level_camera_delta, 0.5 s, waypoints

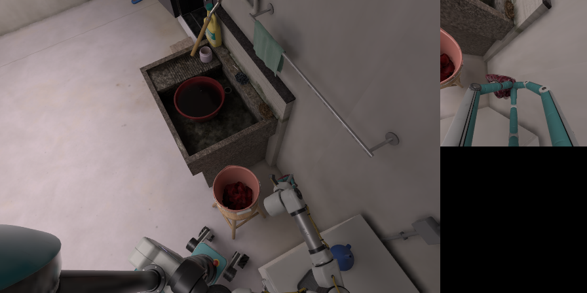R 235 1233 398, 36 72 59, 93 -35 -14, 1, tips 0 -9 198, 3 2 200, -7 4 199. Base. Camera 2230, -8 90 42, 100 9 0

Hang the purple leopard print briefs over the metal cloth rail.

R501500500500500500573t500539479i452471464m547473467 B500499500
